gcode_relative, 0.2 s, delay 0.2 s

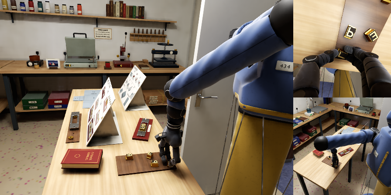R 435 -454 37, -4 -3 -100, -69 -72 5, 19, tips 0 -23 176, 15 16 177, -15 22 178. Base. Camera 1184 -284 624, -87 -35 -35, -39 92 6

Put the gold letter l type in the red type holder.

G91 G1 X-7.8 Y-17.4 Z28.8 A-0.4 B-2.4 C-3.6 S4.1
M100 (thumb) 0.0 1.0 0.0
M100 (middle) 0.0 -1.2 -0.6
